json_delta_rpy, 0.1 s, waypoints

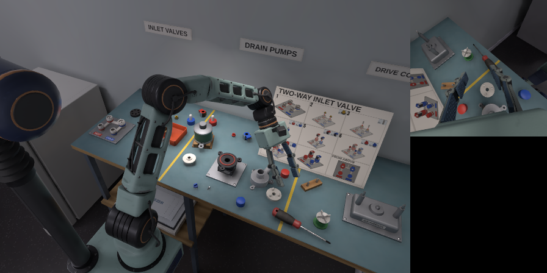R 424 -335 136, -34 -56 -76, -87 49 3, 63. Base. Camera -224 -368 868, 65 35 -68, 45 -89 -2

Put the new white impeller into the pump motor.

{"arm": {"position": {"x": -17.0, "y": -87.3, "z": -16.1}, "rotation": {"roll": -1.0, "pitch": -0.6, "yaw": -15.9}}, "base": {"forward": 0.0, "left": -0.6, "turn_left": 0.0}}
